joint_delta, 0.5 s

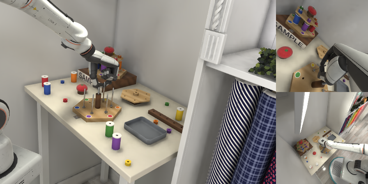R joints 5 -1 124 -54 30 45, 593 -112 90, 1 -16 -99, 91 -41 8, 0, tips 24 54 155, 26 75 157, 9 64 89, -14 61 80, -31 59 73. Torso joints 422. Camera -412 -619 587, 86 30 -41, 37 -92 12

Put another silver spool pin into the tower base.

R500505505488492519500t503511495i502489494m500500500r500500500l501500501
